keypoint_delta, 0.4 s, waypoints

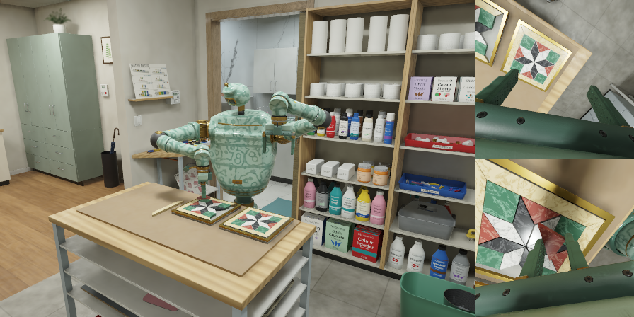R -173 601 1563, 0 100 0, -8 0 100, 32. L 177 337 1397, 1 100 0, 96 -1 -28, 110. Base. Camera 1555, 0 26 97, 100 0 0

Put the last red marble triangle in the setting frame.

R542500447516500516480500483 L500500499500501502500500501 B500500500
